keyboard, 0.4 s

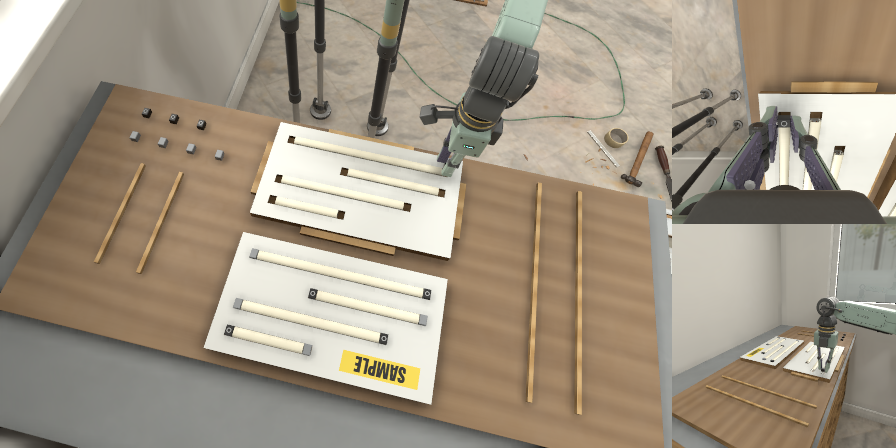R 237 666 395, 0 100 0, -23 0 -97, 16. Base. Camera 737, 3 93 37, 100 -3 0

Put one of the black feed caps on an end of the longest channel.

> a1 f11 s1 x16
